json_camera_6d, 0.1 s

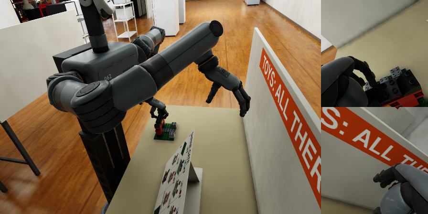R 218 -11 655, 9 83 55, 84 23 -49, 96, tips 17 -13 122, 29 106 123, 6 107 125, -18 107 121. L -5 71 1243, 5 88 48, -100 3 6, 14, tips 17 -25 108, 26 -66 108, 6 -45 64, -13 -42 57. Base. Camera 1606, -9 -83 -55
{"right": {"position": [0.218, -0.011, 0.655], "rotation": [0.530, -0.505, 0.682, 0.843, 0.227, -0.487], "gripper": 0.096, "thumb": [0.017, -0.013, 0.122], "index": [0.029, 0.106, 0.123], "middle": [0.006, 0.107, 0.125], "ring": [-0.018, 0.107, 0.121]}, "left": {"position": [-0.005, 0.071, 1.243], "rotation": [-0.043, 0.480, -0.876, -0.998, 0.027, 0.064], "gripper": 0.014, "thumb": [0.017, -0.025, 0.108], "index": [0.026, -0.066, 0.108], "middle": [0.006, -0.045, 0.064], "ring": [-0.013, -0.042, 0.057]}, "base": [0.000, 0.000, 0.000]}

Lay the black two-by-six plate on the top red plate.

{"right": {"position": [0.218, -0.011, 0.655], "rotation": [0.530, -0.505, 0.681, 0.843, 0.227, -0.487], "gripper": 0.096, "thumb": [0.017, -0.013, 0.122], "index": [0.029, 0.106, 0.124], "middle": [0.006, 0.107, 0.125], "ring": [-0.018, 0.107, 0.121]}, "left": {"position": [-0.004, 0.076, 1.246], "rotation": [-0.043, 0.480, -0.876, -0.998, 0.027, 0.063], "gripper": 0.000, "thumb": [0.018, -0.030, 0.106], "index": [0.025, -0.061, 0.106], "middle": [0.006, -0.044, 0.064], "ring": [-0.013, -0.041, 0.057]}, "base": [0.000, 0.000, 0.000]}
